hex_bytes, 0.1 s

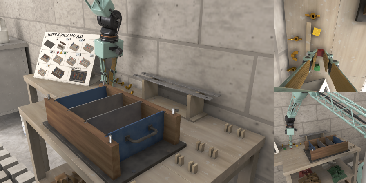R -158 413 1197, -9 99 11, -78 0 -63, 24. Base. Camera 448, -1 35 94, 100 2 0

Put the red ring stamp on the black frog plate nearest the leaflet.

7F68017B3800800800E8E800800800
